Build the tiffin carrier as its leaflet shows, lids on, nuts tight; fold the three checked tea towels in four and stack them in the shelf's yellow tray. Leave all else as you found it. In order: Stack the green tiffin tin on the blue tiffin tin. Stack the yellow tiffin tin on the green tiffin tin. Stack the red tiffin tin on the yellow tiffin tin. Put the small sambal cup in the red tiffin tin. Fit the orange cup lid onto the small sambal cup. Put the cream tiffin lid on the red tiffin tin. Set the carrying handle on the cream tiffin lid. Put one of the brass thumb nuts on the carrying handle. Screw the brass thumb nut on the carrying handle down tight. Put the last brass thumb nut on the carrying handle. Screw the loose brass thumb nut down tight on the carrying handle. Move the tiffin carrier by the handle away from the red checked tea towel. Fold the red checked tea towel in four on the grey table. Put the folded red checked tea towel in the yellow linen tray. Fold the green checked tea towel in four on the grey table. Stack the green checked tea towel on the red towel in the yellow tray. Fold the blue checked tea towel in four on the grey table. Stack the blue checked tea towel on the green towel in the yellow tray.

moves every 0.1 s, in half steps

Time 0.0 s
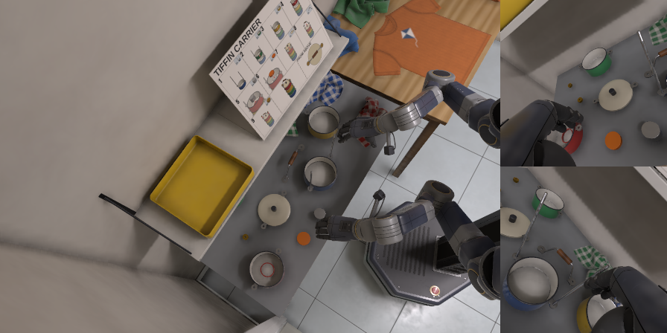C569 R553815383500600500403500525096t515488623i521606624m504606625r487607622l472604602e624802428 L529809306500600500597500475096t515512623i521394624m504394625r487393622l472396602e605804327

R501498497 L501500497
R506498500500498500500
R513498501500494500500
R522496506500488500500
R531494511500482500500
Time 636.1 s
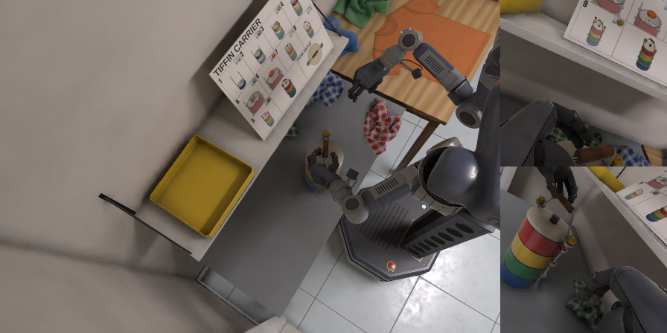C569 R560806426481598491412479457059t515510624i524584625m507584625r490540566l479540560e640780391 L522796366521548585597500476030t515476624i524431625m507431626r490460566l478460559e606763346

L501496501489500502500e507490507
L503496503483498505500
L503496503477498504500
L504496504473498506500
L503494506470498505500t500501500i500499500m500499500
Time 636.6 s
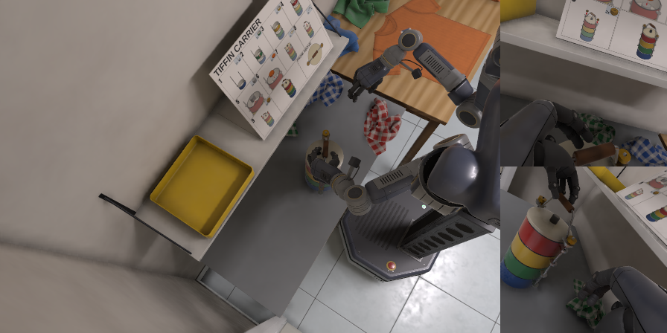C569 R560806426481598491412479457059t515510624i524584625m507584625r490540566l479540560e640780391 L523795367518563575597499478030t515476624i524431625m507431626r490460566l478460559e610760348

L503494506470498505500
L503494506470498505500e524478508
L501494504468496507500
L503496506468498507500
L503496506470498505500
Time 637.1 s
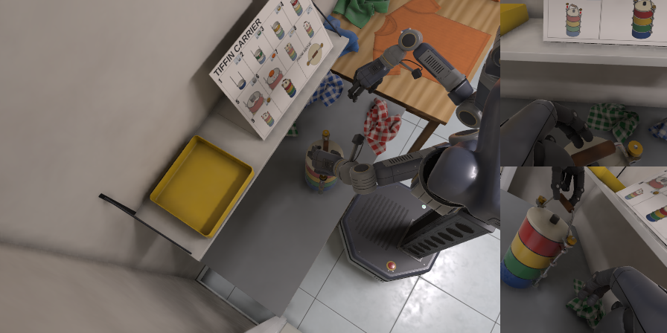C569 R560806426481598491412479457059t515510624i524584625m507584625r490540566l479540560e640780391 L523795368513582556598499480032t515477624i524430625m507430626r490460566l478460559e617754349

L503498506470498505500
L503498506468498507500
L503500506468498507500e521476503
L504500507468496507500e520484493
L503500506468496507500t500499500m500501500e516492491
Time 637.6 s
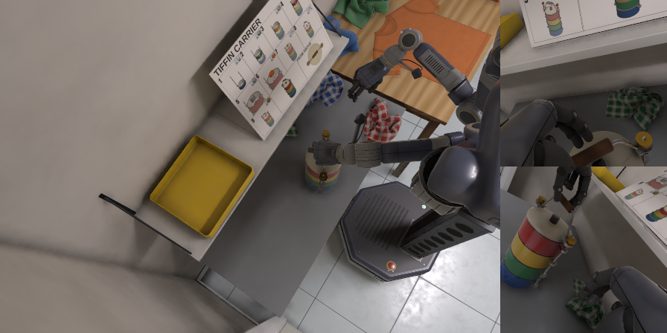C569 R560806426481598491412479457059t515510624i524584625m507584625r490540566l479540560e640780391 L523795369506596527599499483032t515477624i524430625m507430626r490460566l478460559e623747350

L503500506470498505500e510496493
L501500504471498504500e505502493
L501502504474498504500e502508487
L501502501480500505500e501514486
L503500500486500502500e498514489
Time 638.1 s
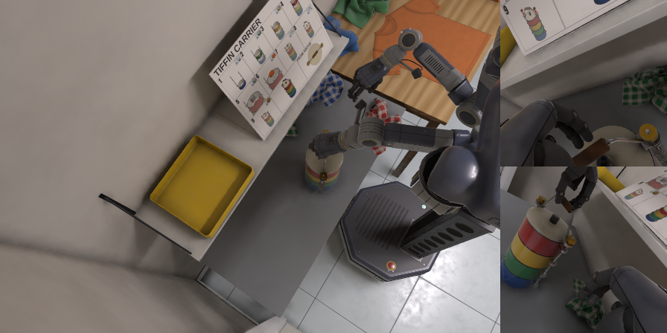C569 R560806426481598491412479457059t515510624i524584625m507584625r490540566l479540560e640780391 L523795371501600503599500485031t515476624i524430625m507431626r490460566l478460559e624748347

L501500499493500501500
hold
hold
L501500499500500500500
hold
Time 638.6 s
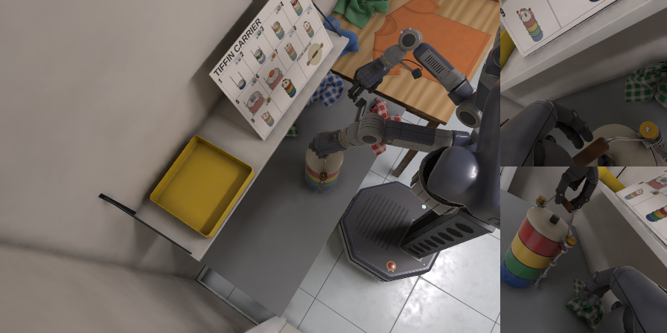C569 R560806426481598491412479457059t515510624i524584625m507584625r490540566l479540560e640780391 L523796371500600500599500485031t515476624i524430625m507431626r490460566l478460559e624749346

hold
L502498496t500495500i500505500m500506500
hold
Li500505500m500506500
Lt500496500i499506500m500506500
Lt500496500m500506500
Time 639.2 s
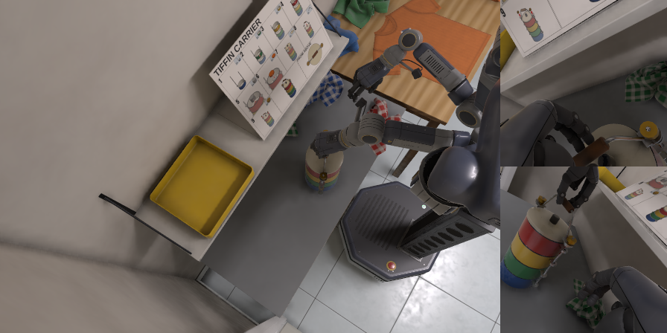C569 R560806426481598491412479457059t515510624i524584625m507584625r490540566l479540560e640780391 L523795371500600500599500485019t515471624i524436626m507437626r490460566l478460559e624749346

Lt500496500i500506500m500501500
Lt500498500i500501500
Lt501487496i499507497m499508496r500500499l501500499
Lt503473489i497514494m499516493r500500497l500500498
Lt504463481i497520491m498521489l501500497
Lt504465482i497519492r500500497
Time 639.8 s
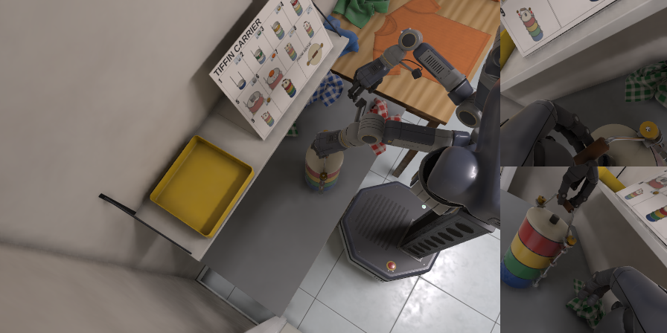C569 R560806426481598491412479457059t515510624i524584625m507584625r490540566l479540560e640780391 L523796371500600500599500485012t516467624i524440625m508440625r490460563l479460557e624749346

Lt504465482i497519492r500500497l501499498
Ll500500498
Lr500500497l500500498
hold
Lr500500497l500499498
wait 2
L502496496t504465482r499499499l500499498
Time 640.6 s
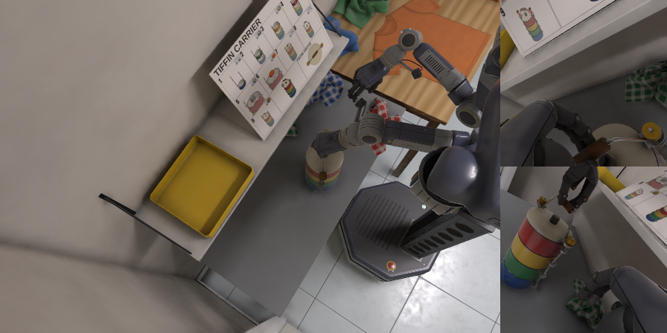C569 R560806426481598491412479457059t515510624i524584625m507584625r490540566l479540560e640780391 L523796371500600500599500485012t516467624i526440625m510440625r490460558l479459552e624749346

hold
hold
L502490496i495518493m495520490r500499499e496508496
L502486496e495514491
R502498496 L500482497e492514491
L500478497t506464482i496519492m504519490r500498499e492510494
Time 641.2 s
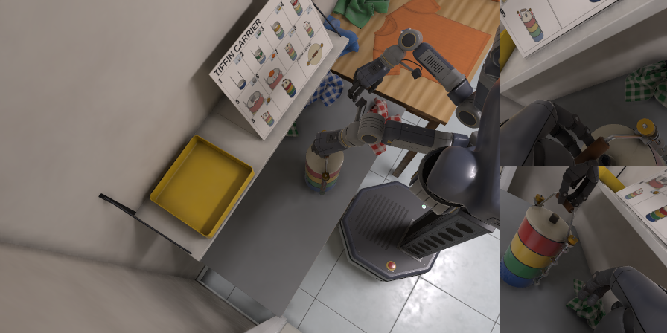C569 R560806426481598491412479457059t515510624i524584625m507584625r490540566l479540560e640780391 L523795371501600500599499485011t517467624i524439626m500443625r490459556l478458551e623752344

L500476497t503464482i497521491m505515492e494504500
L503478497
L503476497t500464482
hold
hold
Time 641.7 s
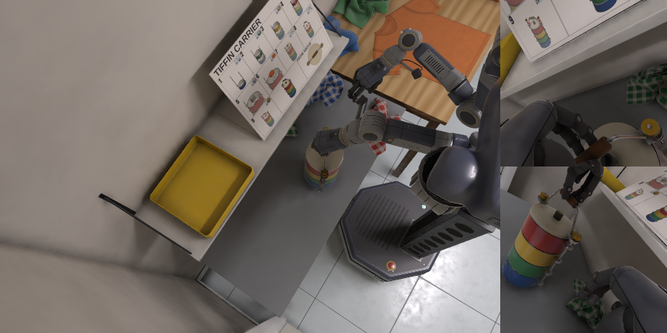C569 R560806426481598491412479457059t515510624i524584625m507584625r490540566l479540560e640780391 L523791370500600500599500485012t518467624i528440625m505441626r490457556l478458551e623752344

Lt500463481m500518490
hold
R503498497501500501500
hold
L503494497
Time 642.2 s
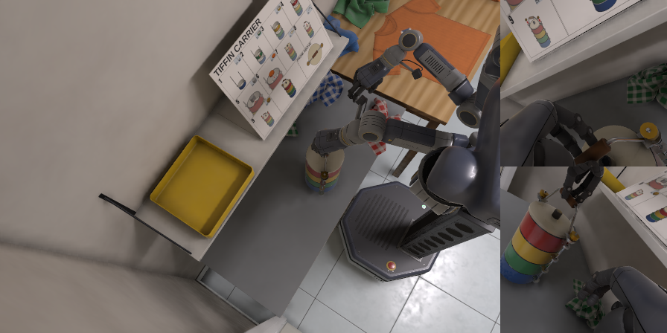C569 R560806426481598491412479457059t515510624i524584625m507584625r490540566l479540560e641780391 L523791370500600500599500485012t516468624i527441625m501442625r490457556l478458551e623752344

Lm504519489
hold
hold
R500500497 Lt504473486i495512495m498515492
L502510496t504478488m497513494
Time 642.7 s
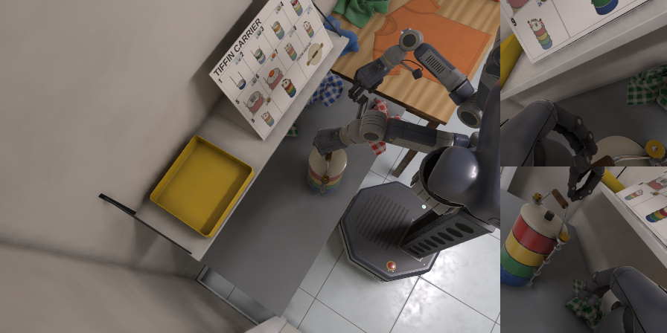C569 R560806426481598491412479457059t515510624i524584625m507584625r490540566l479540560e641780391 L523790370500600500599500485000t516452619i524450622m507449622r490457556l478458551e623752344

L500510497
Lt500507505i500499502m500500503r500503510l501503509
Lt500506505
Li501501501
R503498497 Lt500501501i500502500m500501499r500500502l500500502
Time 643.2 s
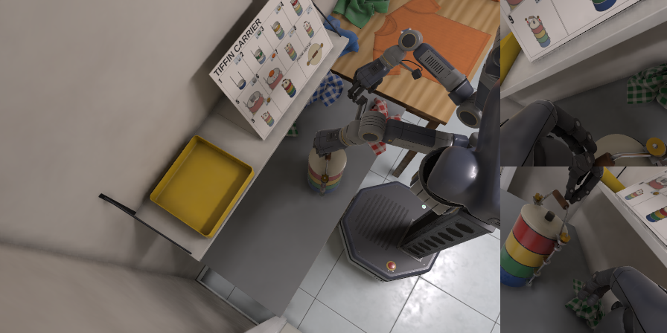C569 R560806426481598491412479457059t515510624i524584625m507584625r490540566l479540560e640780391 L523791370500600500599500485000t515456623i524447625m506448626r490460565l479461559e623752344

Lt500504501i500499500m500498499r500500501
Lt500512501i501491500m500490500
Lt500519501i500486500m500484500
Lt500520501i500486500m500485500
Lt499520501i499491500
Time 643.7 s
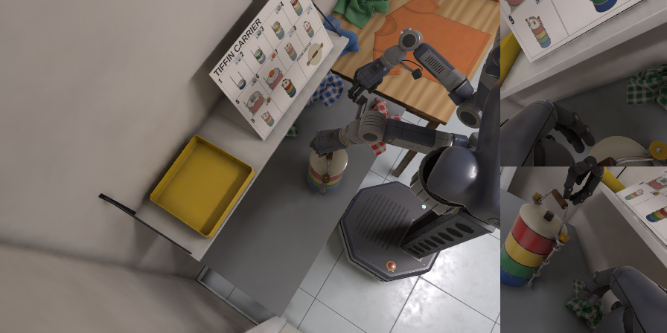C569 R560806426481598491412479457059t515510624i524584625m507584625r490540566l479540560e641780391 L523791370500600500599500485016t516465623i524435626m506434625r490460566l479461560e622752344

Lt499518501
Lt499516502
Lt499514502
Lt498512502
hold
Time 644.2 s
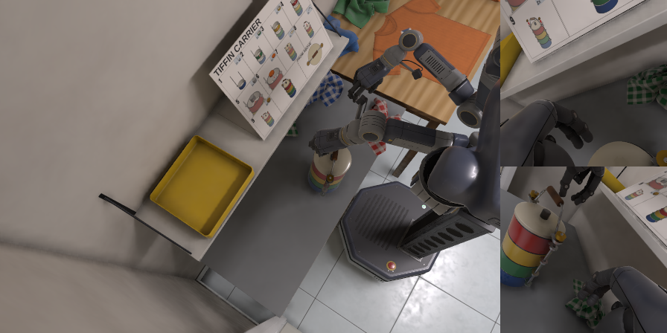C569 R560806426481598491412479457059t515510624i524584625m507584625r490540566l479540560e641780391 L523791370500600500599500485033t516478624i524431626m506430625r490460566l479461560e622752344

hold
Lt499505501
Lt499502501
Li500499500m500499500
L504500496t499501500
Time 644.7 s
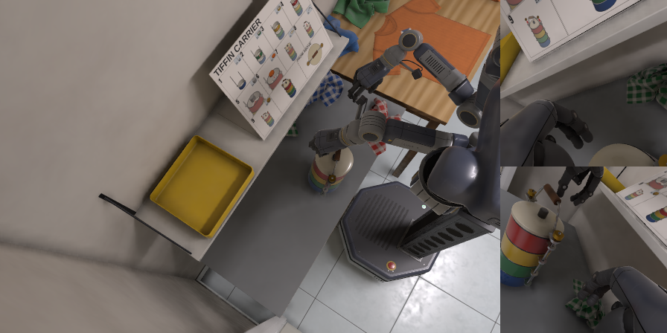C569 R560806426481598491412479457059t515510624i524584625m507584625r490540566l479540560e641780391 L523791370500600500599500485035t515480625i524431626m506430625r490460566l479461560e622752344

L507498493t500503500i500497500m500497500
L509498492
L509498492500502500500t500504500
L509498492t500505500i500498500m500498500
L509496492500502500500
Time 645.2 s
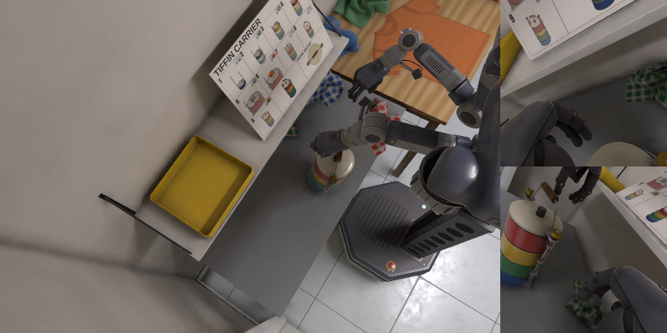C569 R560806426481598491412479457059t515510624i524584625m507584625r490540566l479540560e641780391 L524791369500600500599500484038t515480625i524428626m506427625r490460566l479461560e624752342

Lt500505500e495520480
Le482542462
Lt500503500e473552452
Le466554450
Le462552451
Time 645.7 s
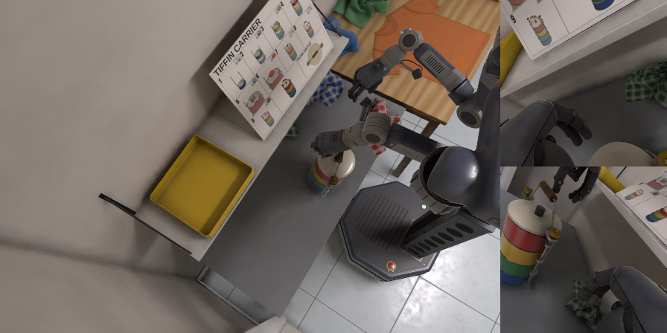C569 R560806426481598491412479457059t515510624i524584625m507584625r490540566l479540560e641780391 L525791369500600500599500484040t515481624i524426626m506426625r490460566l479461560e619762333

Le460546450
Lt500502500e456542451
Le444548440
L502502496t500504500i500498500m500499500e454534452
L506504495500502500500e483514472
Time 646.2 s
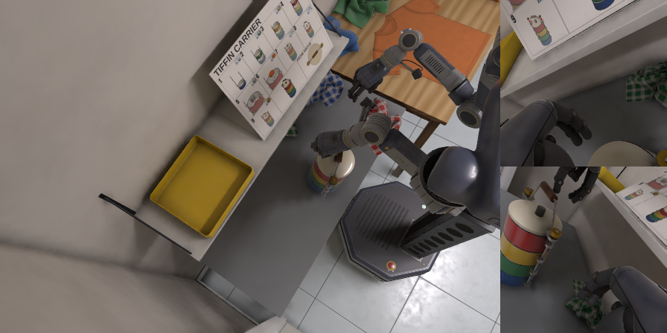C569 R560806426481598491412479457059t515510624i524584625m507584625r490540566l479540560e640780391 L525791369500600500599500483039t515480624i524426626m506426625r490460566l479461560e607773320

L507512493i500499500m500499500
L506522495t500505501
L506528497
L503530500
L501530499
